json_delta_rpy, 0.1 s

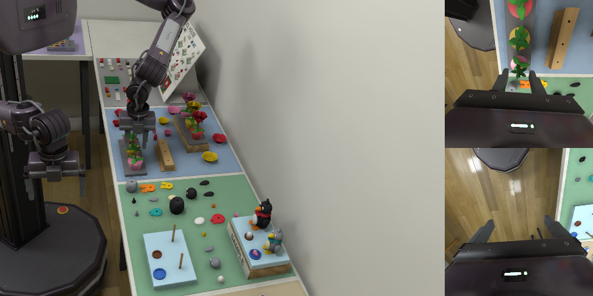R 390 -224 174, 0 0 -100, 71 71 0, 110. L 356 134 110, -1 0 -100, 73 68 -1, 44. Base. Camera 1048 -773 975, -32 74 -59, 85 49 16

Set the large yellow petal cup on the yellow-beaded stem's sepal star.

{"right": {"position": {"x": 0.0, "y": -0.3, "z": -0.1}}, "left": {"position": {"x": 9.1, "y": 11.9, "z": 8.9}, "grip": 0.56}}
